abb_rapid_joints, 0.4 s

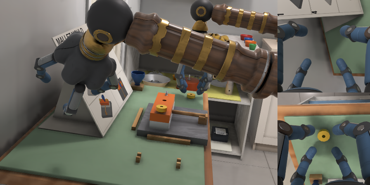R joints 66 20 -76 91 20 -96 -49, 595 -307 55, 0 0 -100, 50 86 0, 60, tips 0 -39 179, 39 0 179, 0 40 179, -39 0 179. L joints 26 8 -6 96 42 -77 13, 731 284 191, 59 -47 -65, -76 -60 -25, 99, tips 0 59 179, 59 0 179, 0 -59 179, -59 0 179. Torso joints 578. Camera 249 994 470, 38 -87 -32, -90 -42 8
T_ROB_R: MoveAbsJ [65.9,20.2,-75.9,90.8,19.9,-95.6,-48.8], vmax, fine, tool0;
T_ROB_R: g_MoveTo 59.7;
T_ROB_R: Set_thumb [0.0,-39.0,178.9];
T_ROB_R: Set_index [38.8,-0.2,179.2];
T_ROB_R: Set_middle [0.3,40.2,179.0];
T_ROB_R: Set_ring [-38.7,0.3,179.2];
T_ROB_L: MoveAbsJ [26.0,7.7,-6.5,96.4,42.4,-76.5,12.6], vmax, fine, tool0;
T_ROB_L: g_MoveTo 98.5;
T_ROB_L: Set_thumb [0.0,59.0,179.0];
T_ROB_L: Set_index [58.8,0.4,178.9];
T_ROB_L: Set_middle [0.0,-59.1,178.7];
T_ROB_L: Set_ring [-58.9,0.4,178.6];
Set_torso [577.7];

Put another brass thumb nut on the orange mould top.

T_ROB_R: MoveAbsJ [65.3,19.8,-75.8,87.7,19.5,-92.8,-49.2], vmax, fine, tool0;
T_ROB_R: g_MoveTo 44.8;
T_ROB_R: Set_thumb [0.0,-30.9,178.9];
T_ROB_R: Set_index [29.3,-0.2,179.3];
T_ROB_R: Set_middle [0.3,32.3,179.0];
T_ROB_R: Set_ring [-29.2,0.3,179.2];
T_ROB_L: g_MoveTo 98.7;
T_ROB_L: Set_thumb [0.0,58.9,179.0];
T_ROB_L: Set_index [59.0,0.3,178.9];
T_ROB_L: Set_middle [0.5,-59.6,178.6];
T_ROB_L: Set_ring [-59.2,0.2,178.5];
